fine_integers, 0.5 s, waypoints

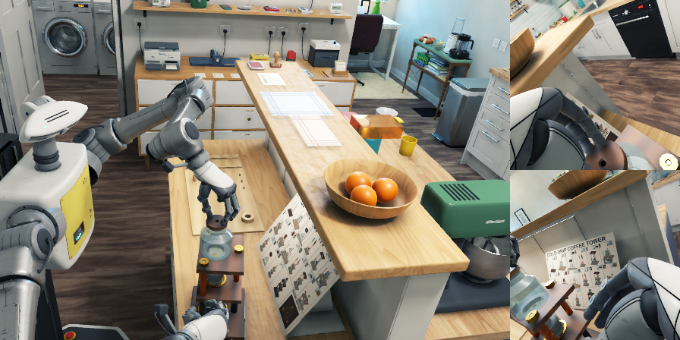R 523 -360 1090, -29 82 -50, 94 33 0, 19, tips 16 33 134, 25 69 135, 6 68 135, -11 69 131. L 535 -119 1175, 1 -1 -100, -95 31 -2, 25, tips 16 -32 133, 25 -73 135, 7 -74 135, -11 -44 71. Base. Camera 591 -1080 1888, 3 86 -50, 100 1 8
52318,-36047,109006,-12639,-17743,-7314,1917,1568,3305,13409,2480,6861,13548,649,6823,13493,-1129,6934,13137,53505,-11948,117514,-18430,25379,-266,2511,1561,-3207,13308,2548,-7268,13518,662,-7408,13498,-1068,-4352,7141,0,0,0

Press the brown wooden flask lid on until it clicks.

52419,-36060,109019,-12642,-17737,-7312,1927,1605,3277,13416,2455,6848,13575,648,6841,13501,-1132,6945,13140,53523,-11942,118093,-18413,25341,-195,3926,1366,-2238,13481,2550,-7573,13596,668,-7406,13475,-1070,-4326,7087,1,-4,1
